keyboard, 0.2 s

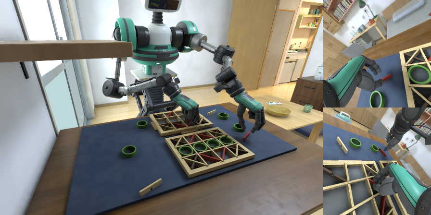R 127 348 634, 9 99 -6, 89 -11 -44, 0, tips 14 40 124, 23 55 125, 6 55 125, -10 43 56, -22 42 51. L 338 323 539, 8 99 -8, -71 12 69, 20, tips 15 -30 124, 24 -64 126, 7 -64 126, -10 -40 66, -22 -39 59. Base. Camera 384, 0 40 92, 100 1 0

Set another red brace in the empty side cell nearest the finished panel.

R> a1 f5 w1
